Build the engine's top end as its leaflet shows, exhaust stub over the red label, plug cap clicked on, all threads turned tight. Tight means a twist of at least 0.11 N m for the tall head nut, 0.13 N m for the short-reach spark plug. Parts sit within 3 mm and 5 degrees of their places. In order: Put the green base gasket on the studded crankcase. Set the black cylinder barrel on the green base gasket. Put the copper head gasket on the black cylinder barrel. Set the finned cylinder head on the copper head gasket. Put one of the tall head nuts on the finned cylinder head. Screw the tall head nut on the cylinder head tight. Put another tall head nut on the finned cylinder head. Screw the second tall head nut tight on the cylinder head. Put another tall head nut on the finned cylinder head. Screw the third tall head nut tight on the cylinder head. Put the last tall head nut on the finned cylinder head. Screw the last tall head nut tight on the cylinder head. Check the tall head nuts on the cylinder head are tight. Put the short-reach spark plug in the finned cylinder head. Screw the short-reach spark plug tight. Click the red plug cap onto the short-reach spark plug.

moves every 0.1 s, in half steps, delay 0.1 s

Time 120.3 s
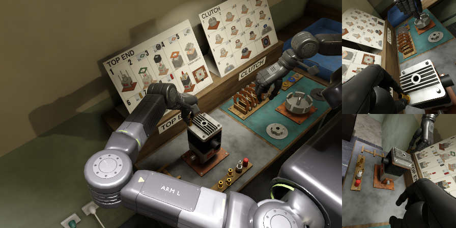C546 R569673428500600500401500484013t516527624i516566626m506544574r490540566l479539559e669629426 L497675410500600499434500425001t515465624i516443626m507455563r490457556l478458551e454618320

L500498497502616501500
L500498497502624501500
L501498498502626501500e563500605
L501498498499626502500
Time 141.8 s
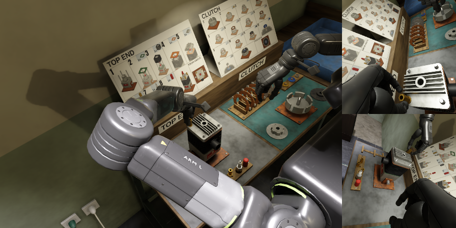C546 R569673428500600500401500484013t516527624i516566626m506544574r490540566l479539559e669628426 L497675410500600500464500407010t515471624i515435625m506457574r490460566l479460559e466588324

L498498496500470500500e563440527
L498498496500470500500e545460517
L500498497500470500500e527478511
L500498497500468500500e517488508
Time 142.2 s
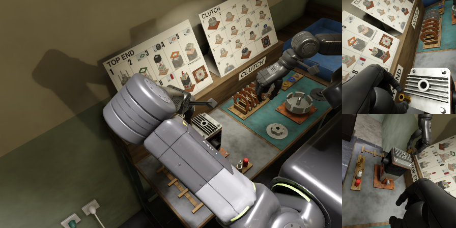C546 R569673428500600500401500484013t516527624i516566626m506544574r490540566l479539559e669628426 L497675410500600500483500401010t515471624i515435625m506457574r490460566l478461559e477577329

L498498496500456500500e494508501
L500498497500440500500e470532497
L498498499502428501500
L498496499502418501500
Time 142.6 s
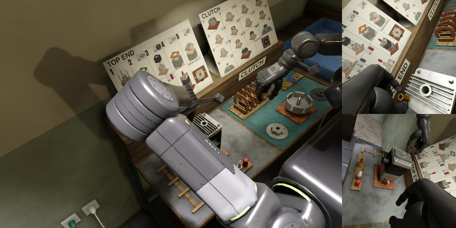C546 R569673428500600500401500484013t516527624i516566626m506544574r490540566l479539559e669628426 L497676410500600499510499401010t515471624i515435625m506457574r490460566l478461559e476578329

L498498499502402501500e521514547
L501498498500388500500e506548561
L500498497500376500500e489590570
L499500494500370500500e499596576
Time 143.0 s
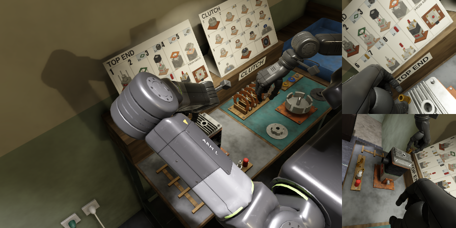C546 R569673428500600500401500484013t516527624i516566626m506544574r490540566l479539559e669628426 L497675410500600500565500424010t515471624i515435625m506457574r490460566l478461559e477583336

L498502493500370500500
L499500494498370499500
L502498494498370499500e561528568
L504500495498384499500
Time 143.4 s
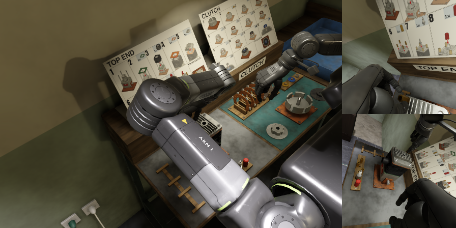C546 R569673428500600500401500484013t516527624i516566626m506544574r490540566l479539559e669629426 L496675410500600501600500497010t515471624i515435625m506457574r490460566l478461559e480597349

L502498497499426502500
hold
hold
hold
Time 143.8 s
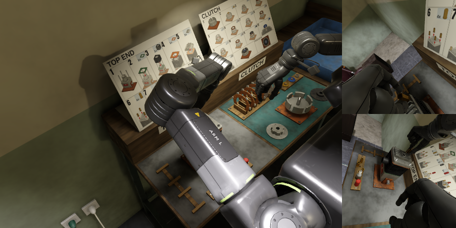C546 R569673428500600500401500484013t516527624i516566626m506544574r490540566l479539559e669628426 L497675410500600499587500549010t515471624i515435625m506457574r490460566l478461559e487601357

hold
hold
L501498498501494498500e508496503
L501498496501484498500
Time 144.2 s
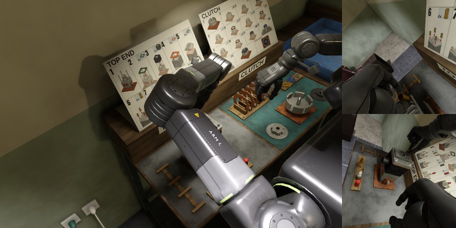C546 R569673428500600500401500484013t516527624i516566626m506544574r490540566l479539559e669628426 L497675410500600499587500549010t515471624i515435625m506457574r490460566l478461559e487601357

L501498496502472501500
L501498496500464500500e505526514
L500500497500464500500
L500500497500474500500e497528508
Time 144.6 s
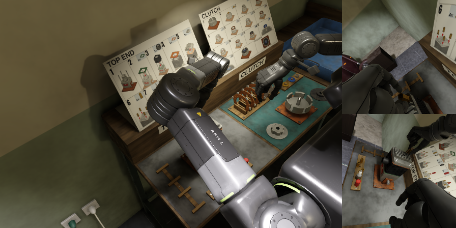C546 R569673428500600500401500484013t516527624i516566626m506544574r490540566l479539559e669628426 L497675409500600500578500562010t515471624i515435625m506457574r490460566l478461559e488602358

L500498497500486500500
hold
hold
hold
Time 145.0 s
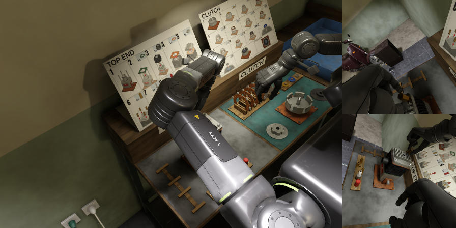C546 R569673428500600500401500484013t516527624i516566626m506544574r490540566l479539559e669628426 L497675410500600500570500571010t515471624i515435625m506457574r490460566l478461559e487606359

Lt500495500i500505500
hold
L500498497502504501500t499495500i500505500
L500498497502506501500t500495500i501505500
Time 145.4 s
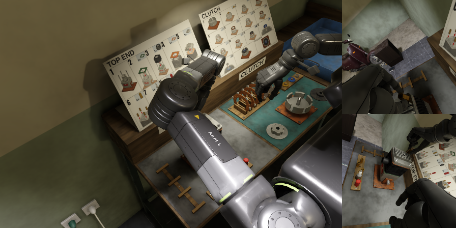C546 R569673428500600500401500484013t516527624i516566626m506544574r490540566l479539559e669628426 L497676410500600500570500571004t515467625i515439626m506457574r490460566l478461559e487606359

L500498497500510500500t500495500i500501500
L500498497500518500500t500499499i500503499
L500498497500534500500t501491496i502511496m500500499r500500498l501500499
L499498494500552500500t501483493i503519492m500500497r500500497l501500497
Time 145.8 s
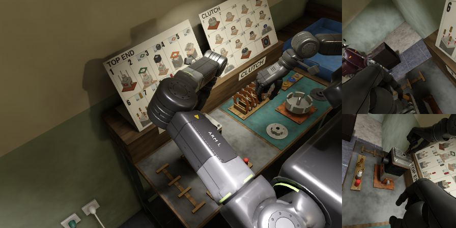C546 R569673428500600500401500484013t516527624i516566626m506544574r490540566l479539559e669628426 L497676410500600500576500565002t515465625i515440626m506457574r490460566l478461559e487605358

L498498496501582498500t502478491i504524490
L498498496501608498500m500500497r500500497l501500497e463462456
L500496497500622500500i503522491m500500497r500500497
L498496499500626500500t505479492m500500497l500500498
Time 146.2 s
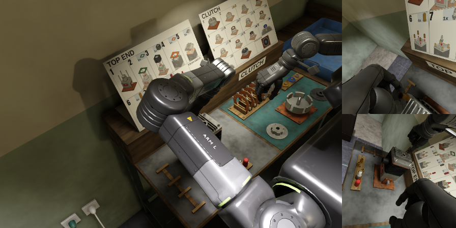C546 R569673428500600500401500484013t516527624i516566626m506544574r490540566l479539559e669628426 L497676409500600500599500514000t512463624i521443625m506456571r490460563l479461556e482601353

L498498499500624500500t508479492m500500497r500500497l500500498e437482425
L498496499501626498500t510479492m500500497l500500498
L501496498501626498500t511478492m500500497r500499497l500499498e432500409
L501496498501624498500t512478491i496519490m500500497l500499498
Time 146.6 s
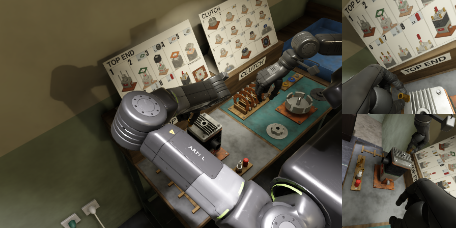C546 R569673428500600500401500484013t516527624i516566626m506544574r490540566l479539559e669628426 L497676409500600499578499437000t510463623i524445625m506456567r490460559l479461553e471597339

L501496498503614500500e449512419
L501498498503604500500t513479491i497520490m500499498r500499498l500499499e467502436
L501498498500594500500
L501498498500584500500
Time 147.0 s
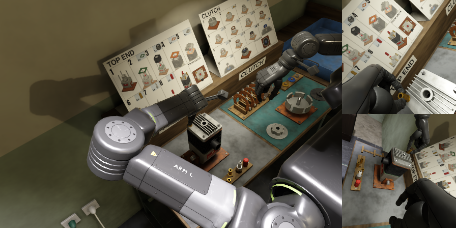C546 R569673428500600500401500484013t516527624i516566626m506544574r490540566l479539559e669628426 L497676409500600500516500401000t514464624i518442625m506456564r490459557l478459551e461598324

L501498498500576500500t509478491i502520492m500499499r499499499l500499499
L501498498501572498500e475552483
L502498497501574498500
L502498497500576500500t502478491r500499500
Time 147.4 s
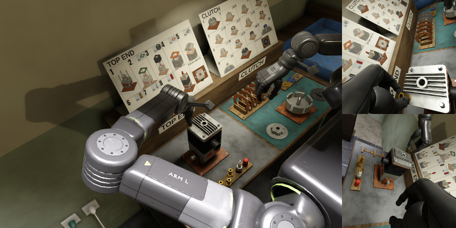C546 R569673428500600500401500484013t516527624i516566626m506544574r490540566l479539559e669628426 L497676410500600499468499405000t522464624i516442625m506455562r490458556l478458551e457602320

L505498497500578500500t499479491
L505498497500586500500
L504498495500600500500t497480492i504521491
L504498495500612500500e527550572
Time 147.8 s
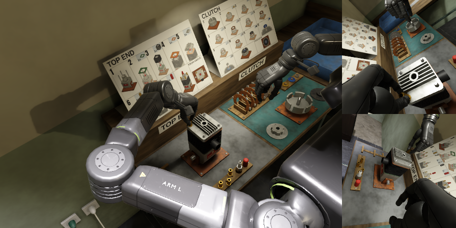C546 R569673428500600500401500484013t516527624i516566626m506544574r490540566l479539559e669628426 L497676410500600500425500434000t523463624i516442626m506455562r490457556l478458550e455616321

L504498495500622500500
L504498495500626500500
L501498496500630500500t497480492e575514612
L501498496500618500500
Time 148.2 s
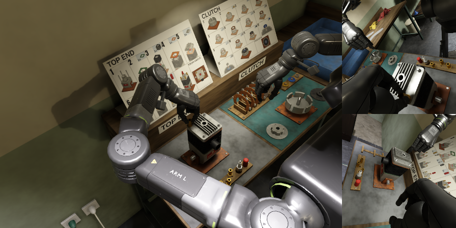C546 R569673428500600500401500484013t516527624i516566626m506544574r490540566l479539559e669628425 L497676410500600500400500506000t521463624i516442625m506455562r490457556l478458550e461625337

L501498496499596502500
L499498494499568502500
L499498494499538502500t496479492
hold
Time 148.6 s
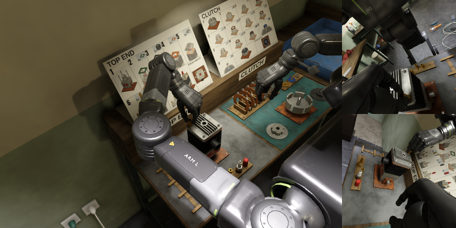C546 R569673428500600500401500484013t516527624i516566626m506544574r490540566l479539559e669628426 L497676410501600500420501560000t521464624i516442625m506455562r490457556l478458550e473626351

L498498496500502503500
hold
Lt496482493i503519493
R495502491 Lt498492497i501508497
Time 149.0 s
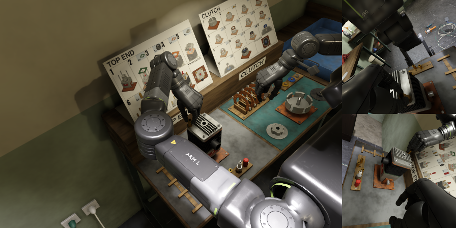C546 R569673428500600500401500484013t516527624i516566626m506544574r490540566l479539559e669628426 L497676410501600500422501562000t520464624i516442625m506455562r490457556l478458550e475626353

R488510480500504500500 Lt500501500i500500499
R472524461500508500500 Lt500501500i500499500
R457536441498512499500 L498496496t500502500i500499500
R444548426498516499500 L498488496t500502500i500498500e502488501
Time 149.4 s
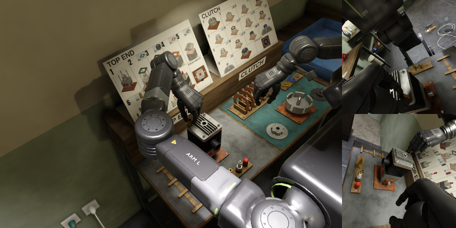C546 R566676424500600500401500488013t516527624i516566626m506544574r490540566l479539559e668629427 L497676410500600500422500562004t521466624i516440626m506455562r490457556l478458550e475626353

R439552419498520499500 L498478496t499505500i499496500m500500501e502482501
R436554417498524499500 L495458486500488500500t497506500i499493500m500499504r500502504l500501501
R434554415498526496500 L491444470500472500500t496505500i500495500m500502506r500501504l501502505
R434554415500528497500 L475450437502446501500t496503500i500498500m500502508r500502507l501503505
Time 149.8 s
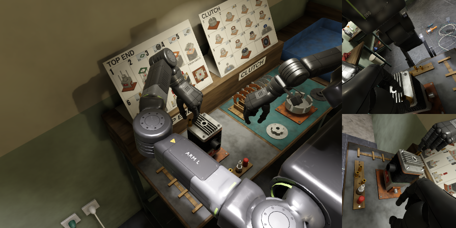C546 R555687409502600498400502501013t516527624i516566626m506544574r490540566l479539559e655633435 L497671409500600500419500559012t519471624i515434626m507454565r490459558l478459551e474623352

R434552413501530498500 L464472406500422500500l501501506e395488355
R437552412503530500500 L458492385501402498500t498500500m500499503r500501505e392494317
R439552409504528501500 L460500385501392498500m500500502r500500502l500500503e415494304
R443554410503528502500 L464504388501388498500m500500502r500500502e439498295
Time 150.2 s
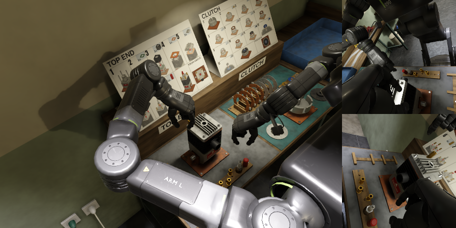C546 R543697393503600498402504519013t516527624i516566626m506544574r490540566l479539559e630645440 L490666392499600500401499512013t515473624i515433626m507456572r490460565l479460558e457620328

R447554412503526502500 L465504392500388497500e465502298
R450554421502522504500 L465502392500388497500m500500502e489502296
R457558431502518504500 L464504393498390499500e513506302
R472554455502514504500 L464508393500398500500l501500501e532518317
